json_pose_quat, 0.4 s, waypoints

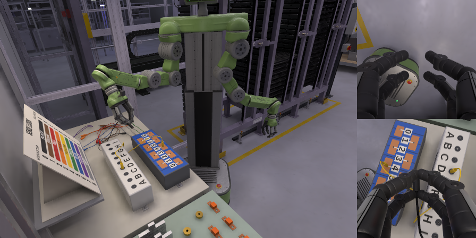R 543 -354 1095, 30 47 -83, 84 -54 0, 0, tips 18 -2 147, 18 8 148, -18 8 146, -18 -9 146. L 4 489 670, 0 1 -100, 89 46 0, 24, tips 18 20 146, 18 -20 147, -18 -20 147, -18 20 147. Base. Camera 1394 6 1586, -86 -12 -49, -10 99 -6
{"right": {"position": [0.543, -0.354, 1.095], "rotation": [0.141, -0.840, -0.458, -0.255], "gripper": 0.000, "thumb": [0.018, -0.002, 0.147], "index": [0.018, 0.008, 0.148], "middle": [-0.018, 0.008, 0.146], "ring": [-0.018, -0.009, 0.146]}, "left": {"position": [0.004, 0.489, 0.670], "rotation": [0.003, -0.517, -0.856, -0.003], "gripper": 0.024, "thumb": [0.018, 0.020, 0.146], "index": [0.018, -0.020, 0.147], "middle": [-0.018, -0.020, 0.147], "ring": [-0.018, 0.020, 0.147]}, "base": [0.000, 0.000, 0.000]}

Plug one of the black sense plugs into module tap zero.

{"right": {"position": [0.589, -0.284, 1.101], "rotation": [0.118, -0.785, -0.587, -0.158], "thumb": [0.018, 0.010, 0.141], "index": [0.018, -0.012, 0.139], "middle": [-0.018, -0.006, 0.139], "ring": [-0.018, 0.005, 0.140]}, "left": {"position": [0.003, 0.490, 0.670], "rotation": [0.003, -0.518, -0.855, -0.002], "gripper": 0.023, "ring": [-0.018, 0.019, 0.147]}}
